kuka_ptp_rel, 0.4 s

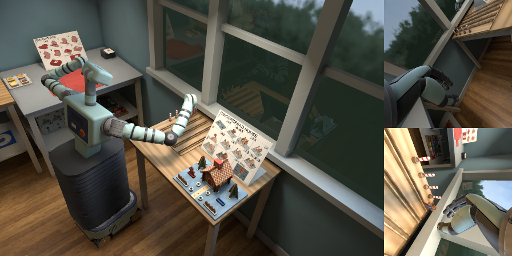R joints 60 62 -16 84 104 -80 -44, 661 -329 177, 61 -17 -77, 27 96 0, 21, tips 13 23 104, 18 56 105, 4 57 105. L joints -15 86 63 135 136 -97 44, 336 329 220, 0 0 -100, -88 48 0, 22, tips 12 -22 105, 18 -57 105, 4 -57 105. Torso joints 181. Base. Camera -578 -1328 1297, 60 49 -64, 66 -75 5

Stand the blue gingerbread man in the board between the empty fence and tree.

R: PTP_REL {A1 7.22, A2 -12.69, A3 -4.22, A4 -15.38, A5 -3.19, A6 2.13, A7 -13.02}
R: GRIP(22.2)
L: PTP_REL {A1 -0.02, A2 -0.05, A3 0.14, A4 0.09, A5 0.08, A6 -0.08, A7 0.10}
L: GRIP(21.6)
